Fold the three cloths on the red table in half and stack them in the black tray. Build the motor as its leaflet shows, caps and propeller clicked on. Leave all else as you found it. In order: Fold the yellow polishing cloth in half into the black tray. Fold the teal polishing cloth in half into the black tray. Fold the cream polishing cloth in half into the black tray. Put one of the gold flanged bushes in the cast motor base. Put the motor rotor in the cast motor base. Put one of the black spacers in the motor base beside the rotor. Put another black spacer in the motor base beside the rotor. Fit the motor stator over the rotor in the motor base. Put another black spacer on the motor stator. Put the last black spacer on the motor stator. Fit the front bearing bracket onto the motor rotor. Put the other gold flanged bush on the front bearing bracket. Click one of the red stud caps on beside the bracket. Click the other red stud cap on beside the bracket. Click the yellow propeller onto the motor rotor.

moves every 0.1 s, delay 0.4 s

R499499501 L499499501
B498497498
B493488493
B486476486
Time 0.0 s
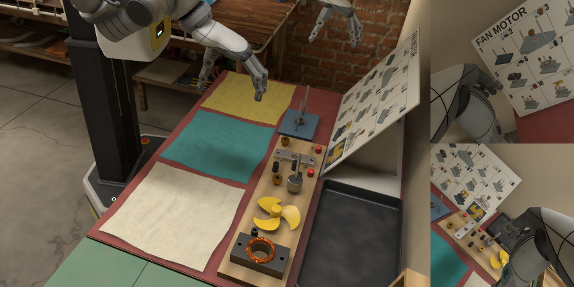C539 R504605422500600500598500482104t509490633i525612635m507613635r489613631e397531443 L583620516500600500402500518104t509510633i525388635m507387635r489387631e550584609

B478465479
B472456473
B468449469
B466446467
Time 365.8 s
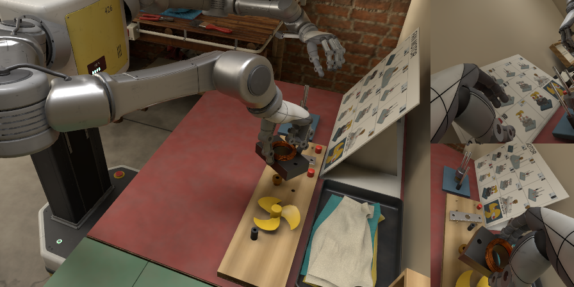C539 R533631402505599491588500548051t513517634i526584635m507584635r489547560e428575356 L581642512519569430467572561040t514477634i525421636m507421635r489420632e496627617

R511493535501515499500t505549482
R511493536500515499500t505549482
R511494536500515500500t505549482e534496528
R511494536500515500500t505549482e533495530
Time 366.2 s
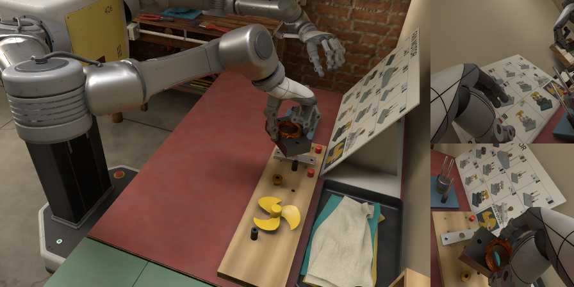C539 R538629417502599490596501528051t513517634i526584635m507584635r489547560e438574361 L581642512519569430467572561040t514477634i525421636m507421635r489420632e496627617

R511495535500514500500t505549482e532496532
R511495536500514499500t505549482e531497534
R511495535500514499500t505549482e530495537
R511496536500512500500t505549482
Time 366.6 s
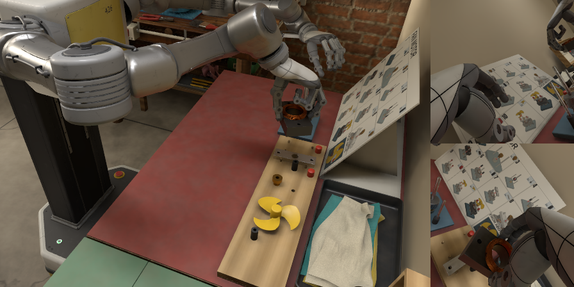C539 R543627432500599490600500507051t513517634i526584635m507584635r489547560e451573371 L581642512519569430467572561040t514477634i525421636m507421635r489420632e496627617

R511497536500511500500t505549482
R512497537500511499500t505549482
R512496537500510499500t506549482
R511496536500510499500t506549482
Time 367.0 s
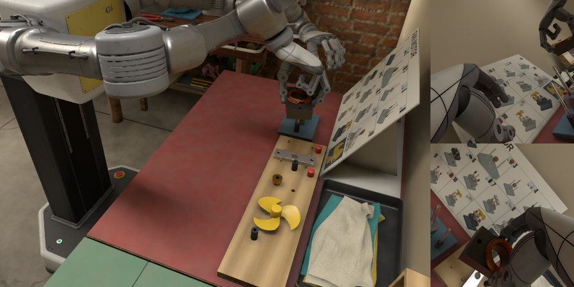C539 R548626447498599490599500486051t513517634i526584635m507584635r489547560e463571384 L581642512519569430467572561040t514477634i525421636m507421635r489420632e496627617

R510497532500510500500t506549482e517499541
R510497529500509500500t506549482e515499541
R509499526500506499500t506549482e512502535
R508503524500503499500t506549482e510506530
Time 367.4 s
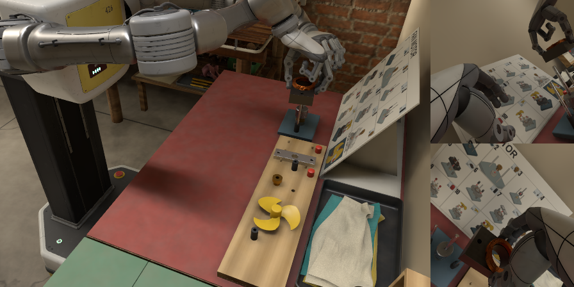C539 R553626460497599490596500473051t513517634i526584635m507584635r489547560e473571401 L581642512519569430467572561040t514477634i525421636m507421635r489420632e496627617

R506506517t506549482e507508521
R503509509t506549482e505509513
R500511503t506549482e503510505
R498511500t506549482e502508502
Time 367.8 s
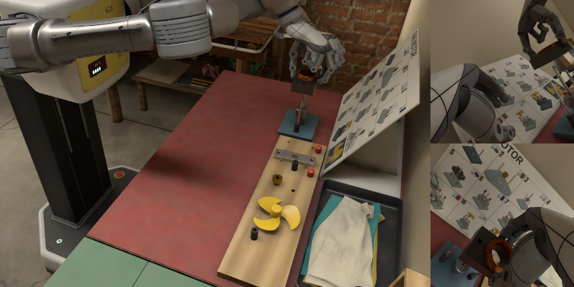C539 R558627475495599491592501461051t513517634i526584635m507584635r489547560e479571417 L581642512519569430467572561040t514477634i525421636m507421635r489420632e496627617

R498508499t506549482
R498504499t506549482
R498500500t506549482
Rt506549482
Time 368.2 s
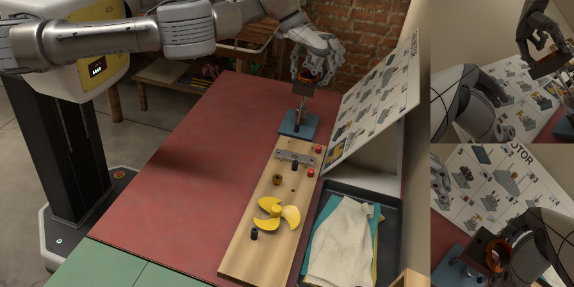C539 R559631478495599490592500461051t513517634i526584635m507584635r489547560e481574422 L581642512519569430467572561040t514477634i525421636m507421635r489420632e496627617

Rt506549482
Rt506549482
Rt506549482
Rt506549482
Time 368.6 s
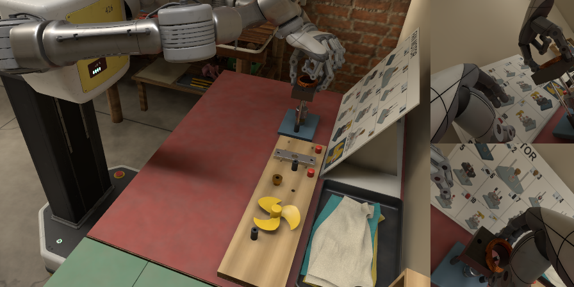C539 R559635478496599490592500461051t513517634i526584635m507584635r489547560e482575422 L581642512519569430467572561040t514477634i525421636m507421635r489420632e496627617

R498497499t506549482
R498497498t506549482
Rt506549482
Rt506549482
Rt506549482
Rt506549482
Rt506549482
R498498499501500500500t506549482
R498499499t506549482
R498499499t506549482
R498499500t506549482
R498499500t506549482
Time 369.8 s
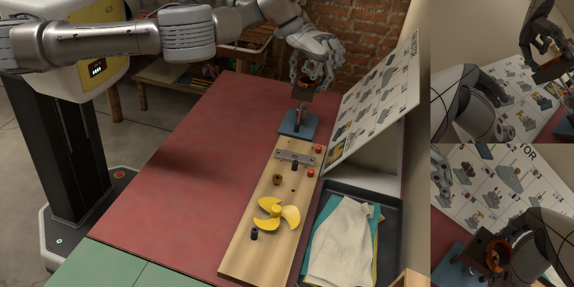C539 R559635478496599490592500461051t513517634i526584635m507584635r489547560e482575422 L581642512519569430467572561040t514477634i525421636m507421635r489420632e496627617

R498499500t506549482
R499499499t506549482
R499500499t506549482
R498501499t506549482
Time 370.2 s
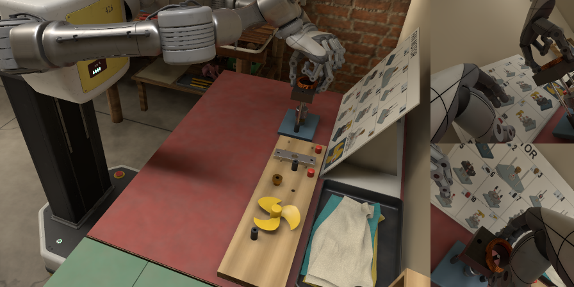C539 R559636478495600491592501461051t513517634i526584635m507584635r489547560e482576421 L581642512519569430467572561040t514477634i525421636m507421635r489420632e496627617

R498501500t506549482
R498500500t506549482
R499499500t506549482
Rt506549482
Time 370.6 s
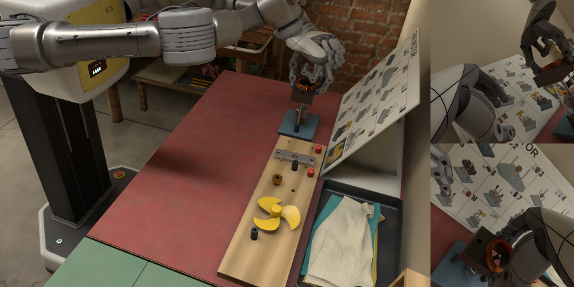C539 R559636478495600491592501461051t513517634i526584635m507584635r489547560e482577421 L581642512519569430467572561040t514477634i525421636m507421635r489420632e496627617

Rt506549482
Rt506549482
Rt506549482
R498498499t506549482
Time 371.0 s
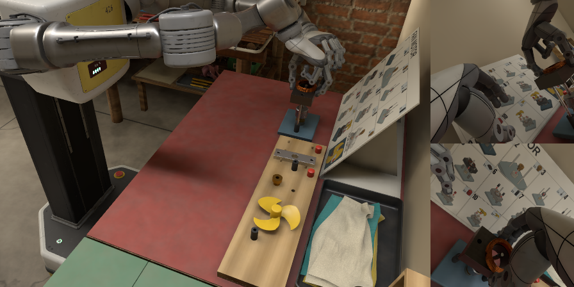C539 R559638478495600491592501461051t513517634i526584635m507584635r489547560e482578421 L581642512519569430467572561040t514477634i525421636m507421635r489420632e496627617

R498500499t506549482
R498502499t506549482
R498504500t506549482
R498506500t506549482
R498507500t506549482
R498507500t506549482
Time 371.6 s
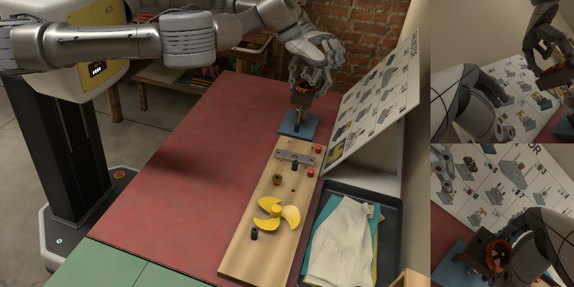C539 R559639478495600491592501461051t513517634i526584635m507584635r489547560e482578421 L581642512519569430467572561040t514477634i525421636m507421635r489420632e496627617

R498507500t506549482
R499508500t506549482
R499508500t506549482
R498506499t506549482
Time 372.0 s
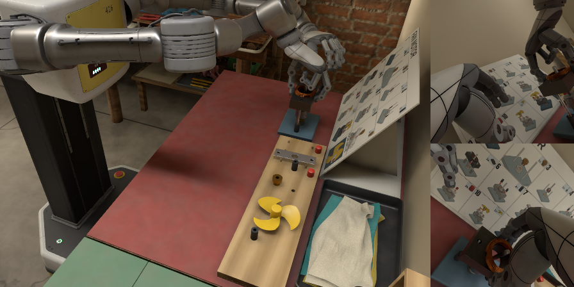C539 R559642478495600491592501461051t513517634i526584635m507584635r489547560e482580421 L581642512519569430467572561040t514477634i525421636m507421635r489420632e496627617

R498504499t506549482
R498504499t506549482
R498504500t506549482e501504503
R499503500t506549482e501501504
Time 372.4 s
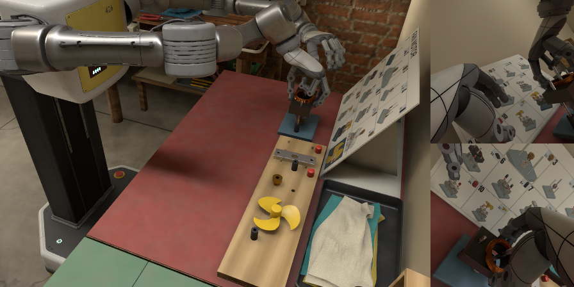C539 R559647478495600491592501461051t513517634i526584635m507584635r489547560e483583421 L581642512519569430467572561040t514477634i525421636m507421635r489420632e496627617

R499503500t506549482
R498503500t506549482
R498504499t506549482
R498504499t506549482
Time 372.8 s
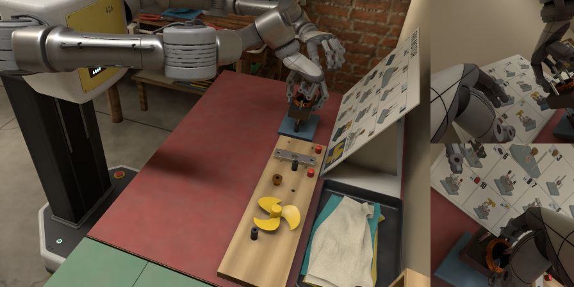C539 R559650478495600491592501461051t513517634i526584635m507584635r489547560e483585421 L581642512519569430467572561040t514477634i525421636m507421635r489420632e496627617

R498504500t506549482
R499502500t506549482
R499501500t506549482m498474491
R498500499t506549482
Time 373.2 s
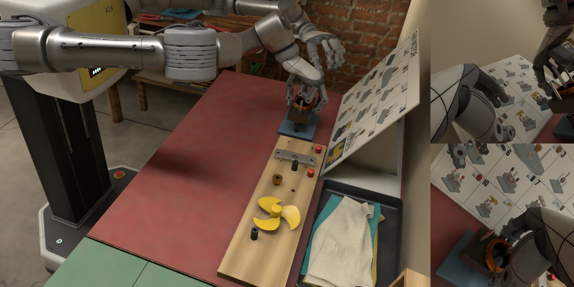C539 R559653478496600491592501461051t513517634i526584635m507584635r489547560e483586421 L581642512519569430467572561040t514477634i525421636m507421635r489420632e496627617

R498500499t506549482
Rt506549482
Rt506549482
Rt506549482
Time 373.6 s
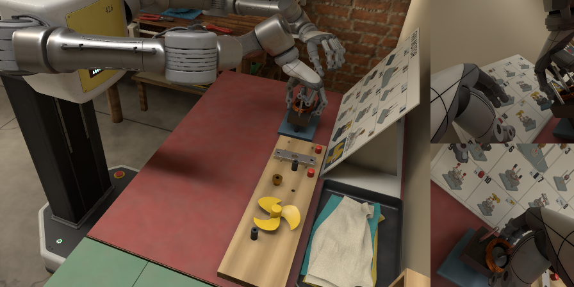C539 R559655478495600491592501461051t513517634i526584635m507584635r489547560e483587422 L581642512519569430467572561040t514477634i525421636m507421635r489420632e496627617

Rt506549482
Rt506549482
R498500500t502526495i499487498m500486497
Rt500499500i500499500m500499500
Ri500501500m500501500
hold
Rt500501500i500501500m499500500
Rt500500499m500501500
Rt499496500i500504500m500504500
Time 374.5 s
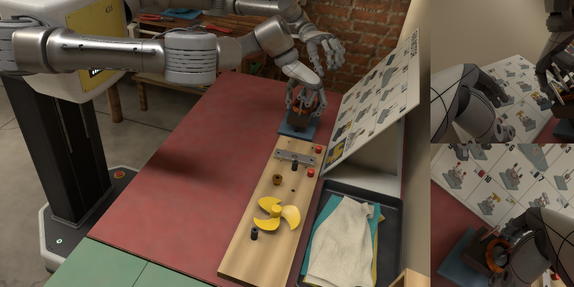C539 R559655478496600491592500461053t513516634i526585635m507585636r489547560e483588421 L581642512519569430467572561040t514477634i525421636m507421635r489420632e496627617

Rt499493500i500508500m500507500r500498505
Rt499496500r500497507
Rt500499500i500502500m500502500r500497507
Rt500502500i500498500m501498500r500499506
Rt500502500i500496500m501497500
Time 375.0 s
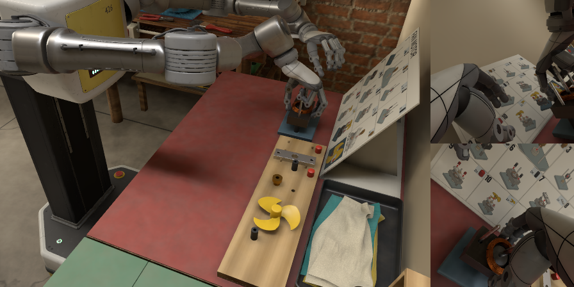C539 R559656478496600491592501461058t513513634i526588635m506588636r489547560e483588421 L581642512519569430467572561040t514477634i525421636m507421635r489420632e496627617

Rt500502500i500497500m500497500r500500503
hold
hold
R499495499
